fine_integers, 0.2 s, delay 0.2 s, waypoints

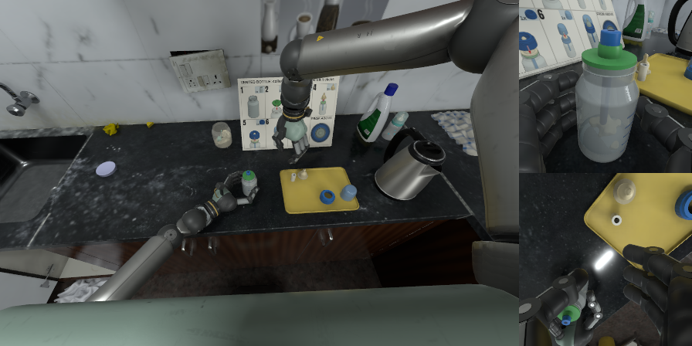R 572 -118 179, -3 -2 -100, -67 -75 4, 35, tips 0 -27 145, 23 26 147, 0 26 147, -23 26 147. L 529 23 58, 65 -75 -9, -76 -65 0, 54, tips 0 37 145, 23 -34 147, 0 -35 147, -23 -35 147. Base. Head -2 54. Camera 128 -2 673, 59 -2 -81, -4 -100 0
57168,-11768,17880,29023,-11069,-346,3495,0,-2705,14489,2303,2567,14679,0,2560,14672,-2303,2575,14675,52865,2344,5763,17951,-8254,16502,5365,0,3674,14466,2303,-3376,14663,0,-3461,14679,-2303,-3482,14657,0,0,0,-395,9380

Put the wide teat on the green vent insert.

57763,-15576,14702,30030,-8544,-274,3830,0,-2962,14490,2303,2739,14678,0,2743,14671,-2303,2703,14672,52880,2372,5762,18000,-8198,16557,3889,0,3074,14384,2303,-3079,14599,0,-3200,14667,-2303,-3210,14609,-4,-28,0,-398,9377
